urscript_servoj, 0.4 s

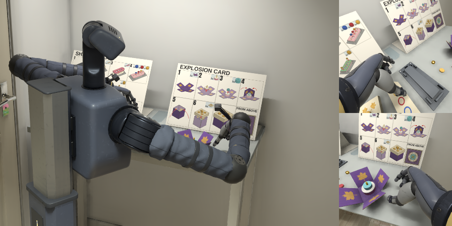R joints 60 30 -58 81 79 -51 21, 631 -29 64, -16 52 -84, 90 43 9, 32, tips 15 14 125, 15 78 125, 6 44 74, -10 40 66, -21 39 59. L joints 52 97 -63 121 71 -33 54, 477 385 94, 16 -35 -92, -97 -21 -9, 64, tips 15 7 124, 15 -100 125, 6 -43 74, -10 -40 66, -21 -39 60. Torso joints 652. Base. Camera -809 -1343 921, 62 70 -36, 76 -65 4
servoj([1.0530, 0.5190, -1.0171, 1.4062, 1.3860, -0.8864, 0.3612]) # right
rq_move(169) # right
set_thumb([0.015, 0.014, 0.125]) # right
set_index([0.015, 0.078, 0.125]) # right
set_middle([0.006, 0.044, 0.074]) # right
set_ring([-0.010, 0.040, 0.066]) # right
set_little([-0.021, 0.039, 0.059]) # right
servoj([0.9030, 1.6920, -1.1027, 2.1058, 1.2308, -0.5793, 0.9509]) # left
rq_move(86) # left
set_thumb([0.015, 0.007, 0.124]) # left
set_index([0.015, -0.100, 0.125]) # left
set_middle([0.006, -0.043, 0.074]) # left
set_ring([-0.010, -0.040, 0.066]) # left
set_little([-0.021, -0.039, 0.060]) # left
set_torso([0.652])
set_base([0.000, 0.000, 0.0000])

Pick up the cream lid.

servoj([1.0913, 0.4183, -0.9758, 1.1717, 1.6076, -1.0332, 0.0766]) # right
rq_move(172) # right
set_thumb([0.015, 0.016, 0.125]) # right
set_index([0.015, 0.079, 0.125]) # right
set_middle([0.006, 0.044, 0.075]) # right
set_little([-0.021, 0.039, 0.060]) # right
servoj([0.9377, 1.8979, -1.2427, 2.0944, 1.3692, -0.5139, 0.8227]) # left
set_base([0.000, 0.000, 0.0001])
